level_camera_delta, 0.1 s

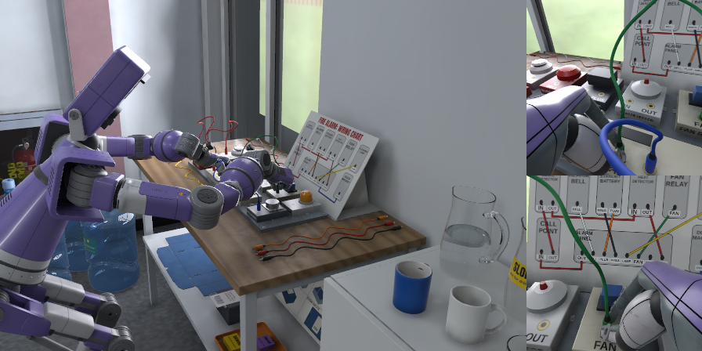R 57 693 1669, -12 85 52, 96 -4 28, 0, tips 18 37 124, 18 57 125, 7 45 63, -10 43 55. L -107 691 1721, 49 85 -18, -40 4 -92, 0, tips 16 -38 124, 17 -58 126, 7 -45 63, -10 -43 56. Base. Camera 1552, 0 36 93, 100 -1 0

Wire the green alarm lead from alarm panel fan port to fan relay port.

R500500501499500501500t501522491i502477489m500500500r500500500 L501499500500500501500t501478491i503524489m500500500r500500500 B500500500
